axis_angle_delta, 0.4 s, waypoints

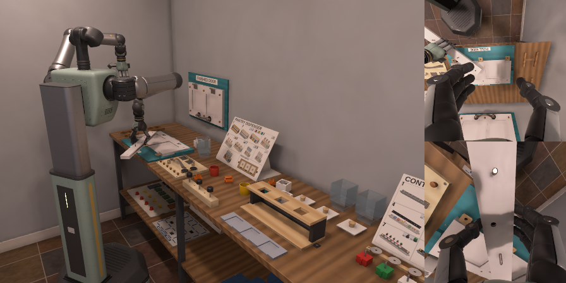R 405 -53 933, -1 0 -100, -25 97 0, 47, tips 0 -28 144, 23 37 146, 0 37 147, -23 37 146. L 577 191 1279, -1 0 -100, 63 77 -1, 76, tips 0 48 145, 23 -46 147, 0 -46 146, -23 -46 147. Base. Camera -1225 -1312 1619, 86 40 -32, 42 -91 0

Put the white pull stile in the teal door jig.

right position: 6.8 7.7 0.1; rotation: 0.02 0.00 1.00 25.9; gripper: 3.2; thumb: 0.0 4.3 -2.2; index: 0.0 -2.7 -0.6; middle: 0.0 -3.0 -0.8; ring: 0.0 -3.2 -0.9
left position: 0.0 0.0 0.0; gripper: 7.6; thumb: 0.0 0.0 0.0; index: 0.0 0.0 0.0; middle: 0.0 0.0 0.0; ring: 0.0 0.0 0.0
base: 0.0 0.0 0.0
